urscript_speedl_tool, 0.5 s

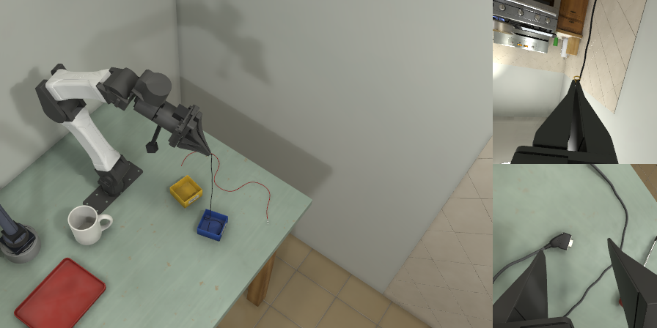R -455 1376 282, 47 84 -29, 23 -43 -88, 75. L -30 1111 788, 86 36 -35, 37 1 93, 2. Camera 1487, 5 83 56, 100 -6 0

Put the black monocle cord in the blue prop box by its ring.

speedl(in_tool([0.000, 0.000, 0.000, 0.00, 0.00, 0.00]), a=5) # right
rq_move(0) # right
speedl(in_tool([0.102, -0.001, 0.053, -0.01, 0.30, -0.01]), a=5) # left
rq_move(255) # left
